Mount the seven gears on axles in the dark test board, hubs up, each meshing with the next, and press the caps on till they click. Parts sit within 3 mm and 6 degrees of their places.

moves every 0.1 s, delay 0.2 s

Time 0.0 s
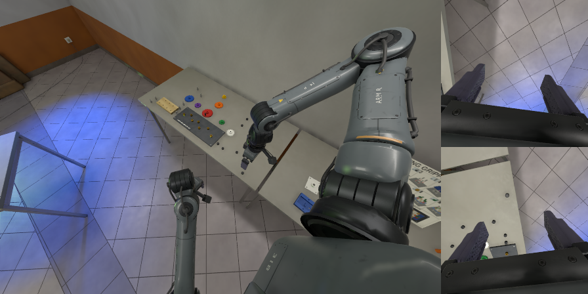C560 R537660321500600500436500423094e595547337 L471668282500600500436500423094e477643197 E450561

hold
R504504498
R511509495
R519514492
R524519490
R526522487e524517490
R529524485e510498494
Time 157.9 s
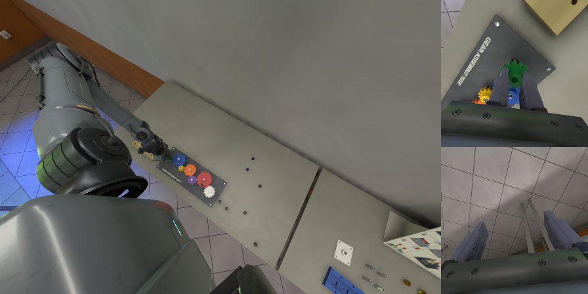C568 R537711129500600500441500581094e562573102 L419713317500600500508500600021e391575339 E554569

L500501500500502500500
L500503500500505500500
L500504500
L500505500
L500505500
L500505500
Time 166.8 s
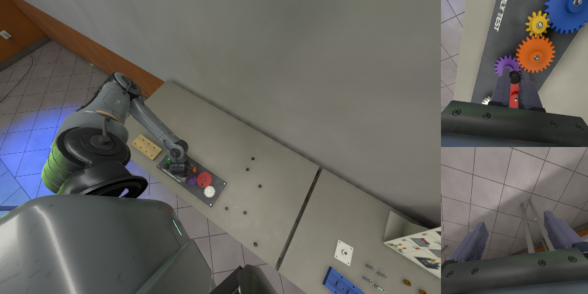C568 R537711129500600500441500581094e562573102 L451710293500600500538500592018e406594343 E554569

L459500532
L461501531
L464502529
L473503522
L482505514
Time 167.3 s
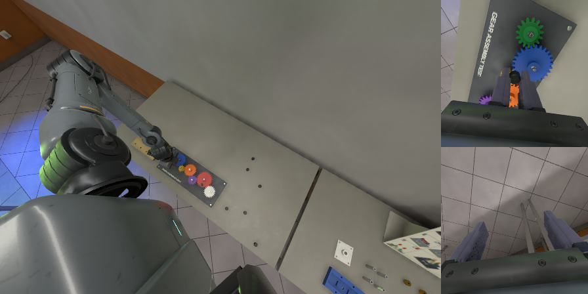C568 R537711129500600500441500581094e562573102 L429710311500600500538500592018e393577340 E554569

L491507507
L497506502
L500504499
hold
hold
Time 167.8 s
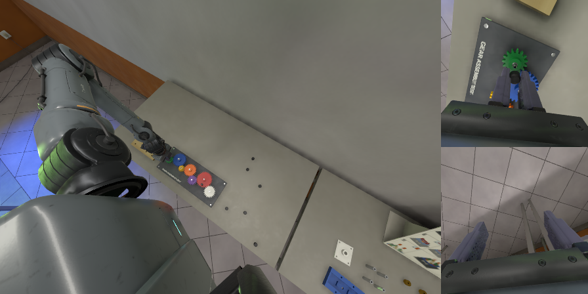C568 R537711129500600500441500581094e562573102 L422713316500600500538500592018e392576340 E554569

hold
L499500501
L497501502
L496501502
L495501502
L495502502
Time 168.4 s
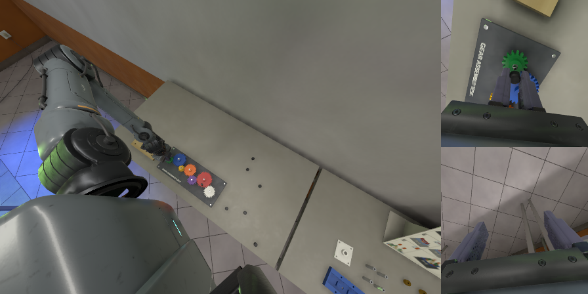C568 R537711129500600500441500581094e562573102 L421714317500600500538500592018e392576340 E554569

L497503501
L500505500
L501505499
L500505500
L499505500
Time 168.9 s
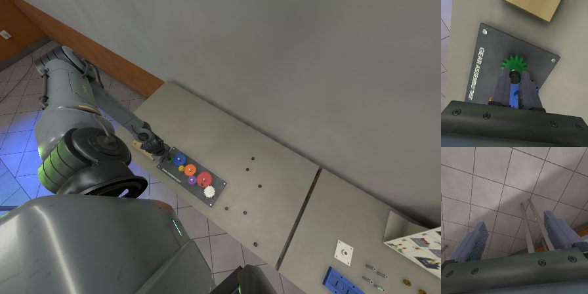C568 R537711129500600500441500581094e562573102 L420716317500600500538500592018e392577340 E554569

L500505500
L500506500
L500506499
L500505500
L500506500
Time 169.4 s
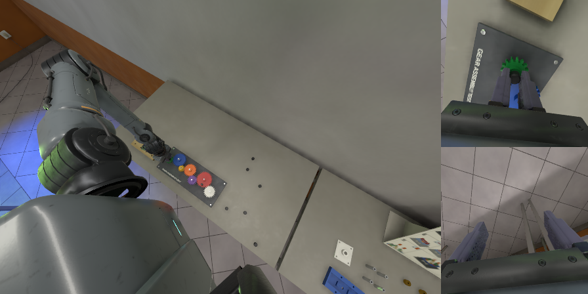C568 R537711129500600500441500581094e562573102 L420718317500600500538500592018e393580340 E554569

L500507500
L500500500
hold
hold
hold
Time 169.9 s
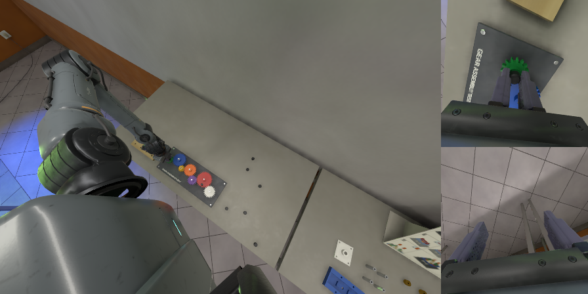C568 R537711129500600500441500581094e562573102 L420718317500600500538500592018e393580340 E554569

hold
hold
L500500500500500500513
hold
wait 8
L500499500
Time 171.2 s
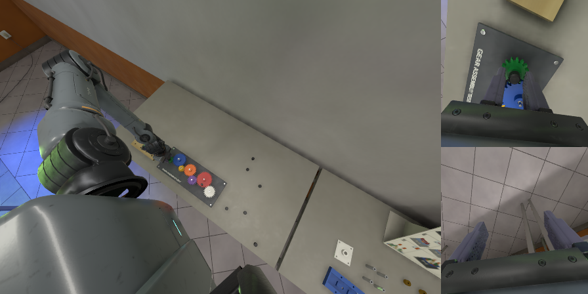C568 R537711129500600500441500581094e562573102 L420718317500600500538500592031e393580340 E554569

L501491499
L505483497
L517483487
L531487475
L539493468
L541498467
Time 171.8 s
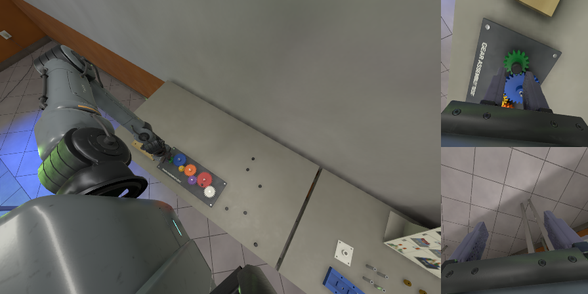C568 R537711129500600500441500581094e562573102 L427711311500600500538500592031e393578340 E554569

L541500467
L541500467
L541500467e534537503
L541500467e539539500
L541500468
